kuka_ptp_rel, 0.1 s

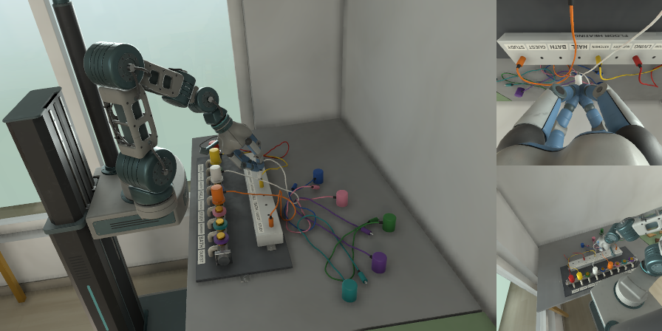R joints 73 -122 -10 144 25 25 -8, 404 -19 161, 49 -1 -87, 64 68 35, 1, tips 0 -9 160, 11 0 160, 0 12 159, -12 0 159. Torso joints 588. Base. Camera 291 -1046 782, 7 85 -52, 98 -14 -10

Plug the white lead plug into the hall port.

PTP_REL {A1 3.12, A2 -3.43, A3 3.06, A4 0.73, A5 0.98, A6 -4.79, A7 1.74}
GRIP(0.0)
